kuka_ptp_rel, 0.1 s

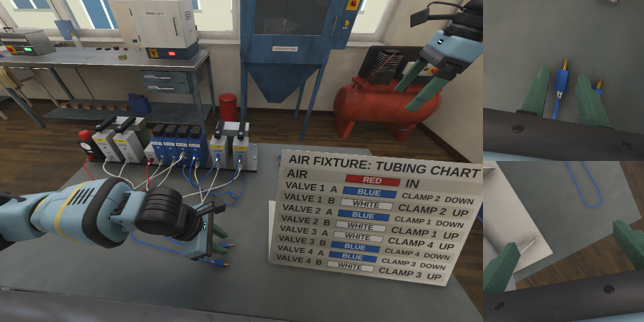R joints 133 35 -93 45 105 -104 -60, 621 -363 1190, 6 17 -98, 95 -31 0, 110. L joints 85 48 -86 133 64 -60 4, 346 72 889, 8 -50 -86, -99 -16 0, 31. Torso joints 450. Base. Head 5 44. Camera 170 7 1368, 72 6 -69, 9 -100 0

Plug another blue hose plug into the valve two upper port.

L: PTP_REL {A1 -0.42, A2 -0.05, A3 -0.24, A4 -0.31, A5 -0.49, A6 0.32, A7 -0.18}
